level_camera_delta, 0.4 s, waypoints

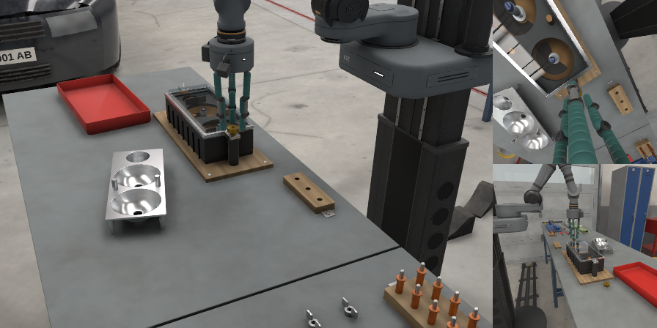R -35 543 1199, 0 100 -1, 84 1 54, 37. Base. Camera 667, 0 48 88, 100 0 0

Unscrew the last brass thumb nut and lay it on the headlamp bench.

R500504500500601500500 B500500500
